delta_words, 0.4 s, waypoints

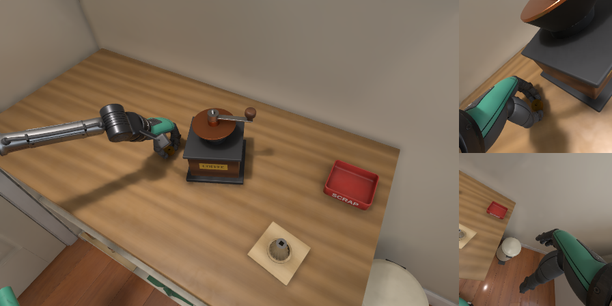R 244 299 -1, 0 100 0, 70 0 71, 96, tips 15 -12 123, 21 106 124, 4 106 125, -13 107 122, -28 104 102. L -189 595 500, 0 100 1, -46 1 -89, 21, tips 14 -28 124, 23 -64 125, 5 -65 125, -10 -43 56, -22 -42 51. Base. Camera 1429, -2 78 63, 100 3 0

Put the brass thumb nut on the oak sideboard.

R away 1 L left 2 up 6 ccw 1 open 15t501510500i499489500m500489500r500502504l500500502 B500500500
